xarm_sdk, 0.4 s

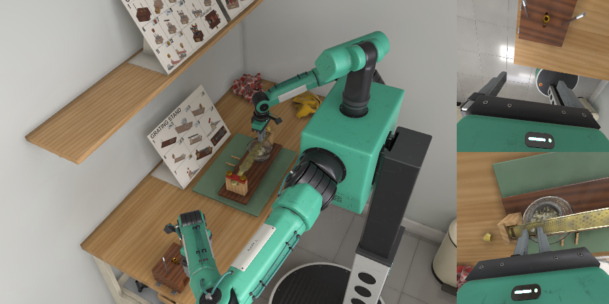R 525 -327 111, 0 -1 -100, -6 100 -1, 20. L 379 405 201, -1 0 -100, 1 -100 0, 110. Base. Camera -179 1010 1483, 40 -60 -69, -86 -51 -6
right.set_servo_cartesian([525.0, -326.6, 111.2, -179.5, -0.2, -176.8])
right.set_gripper_position(151)
left.set_servo_cartesian([378.8, 405.0, 201.1, 179.9, 0.5, 0.4])
left.set_gripper_position(850)
base.move(0.0, 0.0, 0.0)

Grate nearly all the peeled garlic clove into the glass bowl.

right.set_servo_cartesian([524.8, -326.8, 111.2, -179.5, -0.1, -176.9])
right.set_gripper_position(81)
left.set_servo_cartesian([378.7, 405.1, 201.1, 179.9, 0.5, 0.4])
base.move(0.1, 0.2, 0.0)
